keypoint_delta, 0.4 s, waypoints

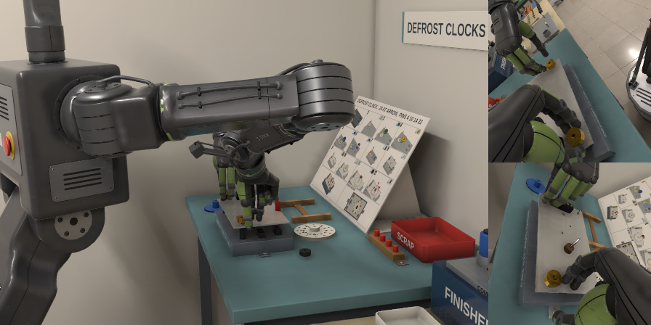R 5 430 1237, 0 100 1, 27 -1 96, 36, tips 15 22 124, 24 72 125, 7 72 125, -10 40 63, -22 40 58. L -59 431 1438, 1 100 0, -23 0 97, 20, tips 15 -26 125, 24 -60 127, 7 -61 126, -10 -40 66, -21 -39 60. Base. Camera 514, -1 24 97, 100 3 0

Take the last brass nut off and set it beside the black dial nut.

R466501509504499510498499488t500499500i500499500m500500500r500500502l501499502 L499501502505500483497500518t501481495i498509496m499506496r500500496l501499496 B500500500
